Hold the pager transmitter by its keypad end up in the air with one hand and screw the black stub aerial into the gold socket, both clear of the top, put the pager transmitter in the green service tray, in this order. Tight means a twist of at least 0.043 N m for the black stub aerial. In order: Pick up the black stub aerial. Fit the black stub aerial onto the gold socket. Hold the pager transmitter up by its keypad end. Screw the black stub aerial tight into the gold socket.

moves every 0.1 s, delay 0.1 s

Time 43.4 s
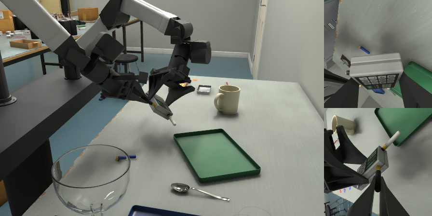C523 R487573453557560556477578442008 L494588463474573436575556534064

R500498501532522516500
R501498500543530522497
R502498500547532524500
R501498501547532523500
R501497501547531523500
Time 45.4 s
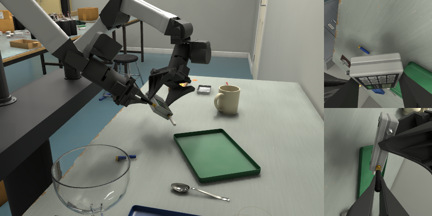C523 R487573452581557515557418502008 L494588463474573437576556534064

R502496500514511506500
R502496499504504500500
hold
hold
R503496499500501498519
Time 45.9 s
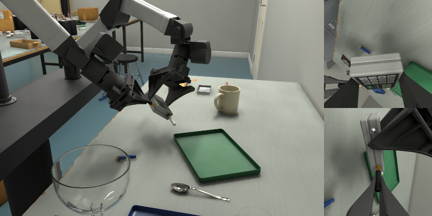C523 R487573452578560515562423487008 L494588463474573436575556534064

R503496499497498496500
R502496500483488490500
R501497501467477482500
R502498500457471477500
R501498500454469476500
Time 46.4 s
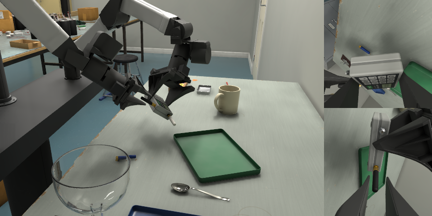C523 R488572452586549516544415529027 L494588463474573436575556534064

R501499500453468476500
R500499500453468476500
R500499502453468476500
R500499501454468476500
R500500501454468476500
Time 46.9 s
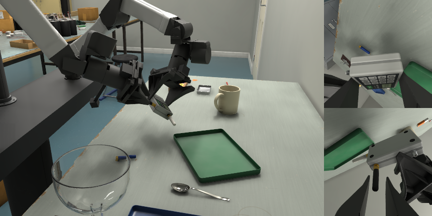C523 R488572452589531532483458589027 L494588463474573436575556534064

R499500502453468476500
R500500501454468476500
R500500500453468476500
R499501502453468476500
R499501501453468476500
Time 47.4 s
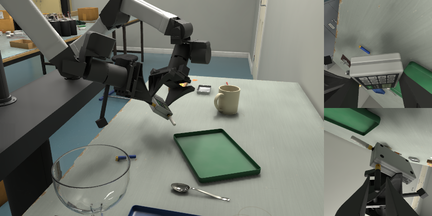C523 R488572453578531554438539568027 L494588463474573436575556534064

R499501500454468476500
R499500501454468477500
R499501500453468476500
R499500500453468476500
R499501500453468476500
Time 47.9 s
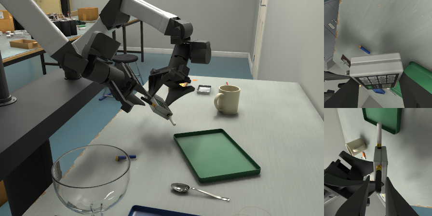C523 R487572453562548561450585484027 L494588463474573436575556534064

R500501499456470478500
R500501499471479485500
R500500500486490493500
R500499500
hold
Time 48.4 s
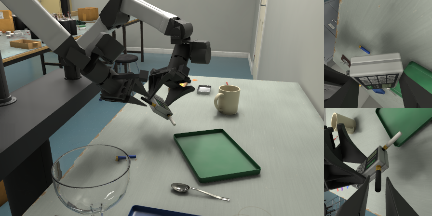C523 R487573453557560556479577439027 L494588463474573436575556534064

hold
R501500500
R502501501500500500481
hold
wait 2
R501500501500500500497
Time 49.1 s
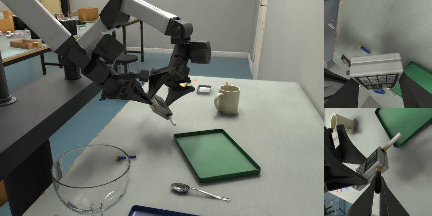C523 R487573453557560556478576439009 L494588463474573436575556534064

hold
R501499500503502501500
R501499500517512508500
R501499501533523516500
R501498500544530522500
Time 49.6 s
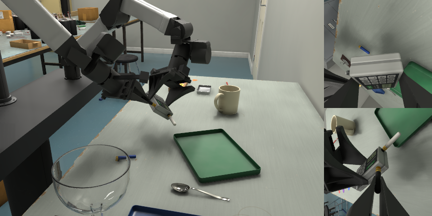C523 R487573453558557558469581451008 L494588463474573436575556534064

R501498500547532524500
R501498501548532524500
R501498501547532523500
R501497502547532523500
R502497500547532523500
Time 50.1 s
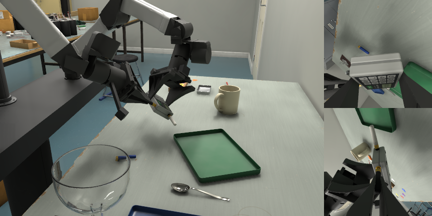C523 R488573453571537559434565539008 L494588463474573437576556534064

R502497500547532522500
R502497501548533522500
R503497500548533523500
R503497500548532522500
R502497500548533522500
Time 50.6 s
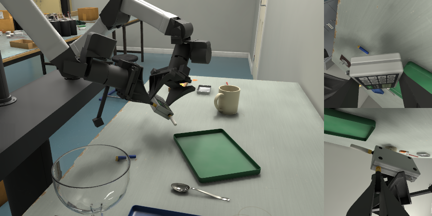C523 R488573452586530541460489591008 L494588463475573437576556534064

R502496500548533523500
R502497499548534523500
R501498500548533523500
R501499500548534523500
R500499500549533524500
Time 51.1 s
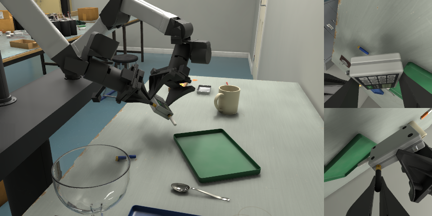C523 R488573452589542520522424561008 L494588463474573437575556534064

R500498501549533524500
R500497501546531522500
R501496501532522514500
R502495502516511505500
hold
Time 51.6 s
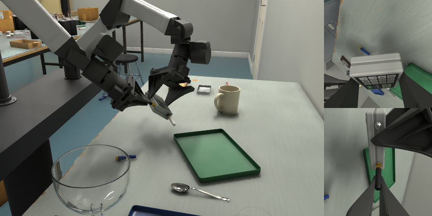C523 R488575451579560513562422491008 L494588463474573437575556534064

R503494503504501499500
hold
hold
R503493503504500498527
hold
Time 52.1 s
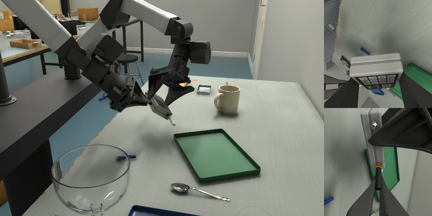C523 R488575451578561513562423489008 L494588463474573437575556534064

hold
R501496503502501499500
hold
R499495500
R495494500
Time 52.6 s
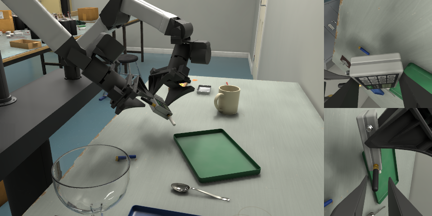C523 R488573452579560514561422487035 L494588463474573437575556534064

R491492499 L500497497
R487491498 L502498495499499500500
R484488496 L510499490500496496500
R483487494500500500511 L520501484502492491500
R483487489499499500500 L532503477504488485500
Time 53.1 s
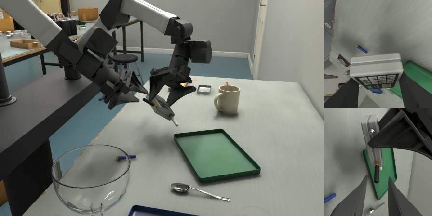C523 R482568450579559514561422487039 L497588461481576438577551539064

R484487483498498500519 L542504471506485480500
R484487480498498500500 L548503467507483477500
R484487476497498499512 L550504465507482476500
R485487476497498499500 L550504465507482476500
R486489477497497500504 L546503468506484478500
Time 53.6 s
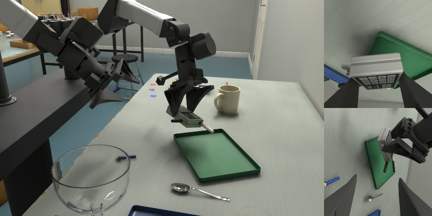C523 R475562441579559514561421491070 L519592447525583449575517564064

R489491482498498500500 L536502474505487483500
R491494487 L525501481503491488500
R495497493 L513501490501495493500
R498499498499499500500
hold
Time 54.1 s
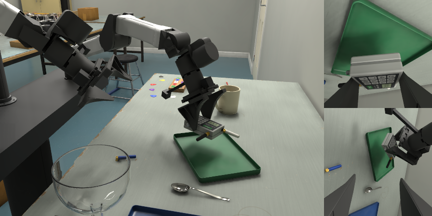C523 R471559435579559515561421494074 L529594441545580459567500574064

hold
L504500496
L505505496498500497500
L506513495498500495500
L505519495498500495500
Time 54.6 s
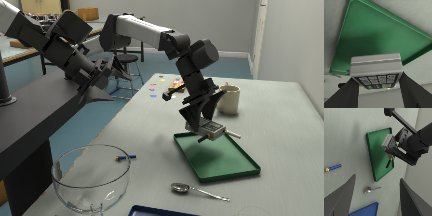C523 R471559435579559515561421495074 L529597440546579459567499574064

L505518496498500495500
L503514497
L503510497
L502508498
L503503498
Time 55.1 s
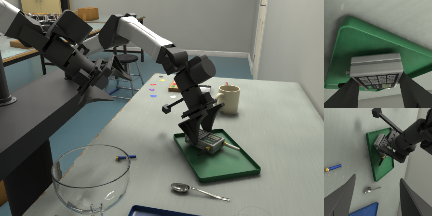C523 R471559435579559515561421495074 L529606440548578459567498574064

L503501498
hold
L501499499
hold
hold
L500497500500501499510
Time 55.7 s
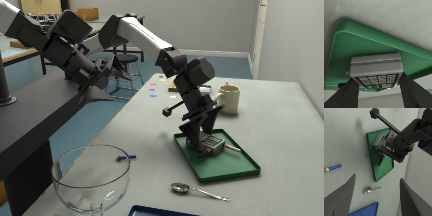C523 R471559435579559515561421495074 L530607440549576458567498574064

L500496500
hold
hold
L499496500
L497492502
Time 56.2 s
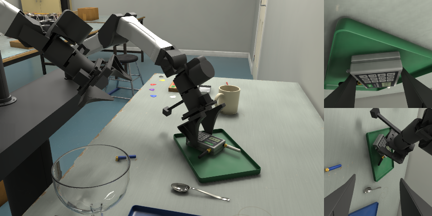C523 R471559435579559515561421495074 L530606440549576458567497574074

L494486505
L492480507
L489473509
L487468510
L485462513
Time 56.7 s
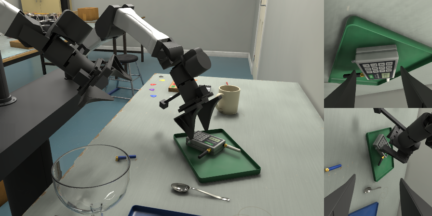C523 R471559435579559515561421495074 L526598443549576458567497574074

L483459514
L482458515
L482459515500500500500
L485467512
L489477508
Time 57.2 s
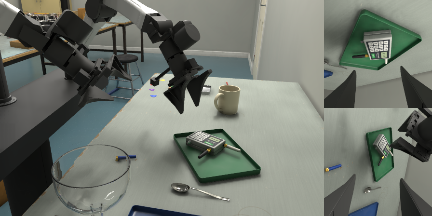C523 R472559435579559515561421495074 L518580450550576458567497574074

L495488505
hold
hold
L499499500
hold
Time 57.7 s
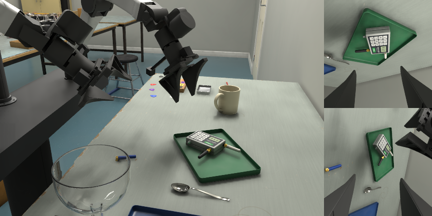C523 R472559436579559515561421495074 L516575451550576458567497574074

hold
hold
hold
hold
hold
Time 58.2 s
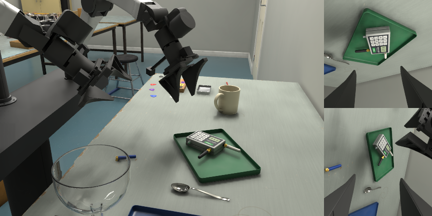C523 R472559435579559515561421495074 L516575451550576458567497574074

done
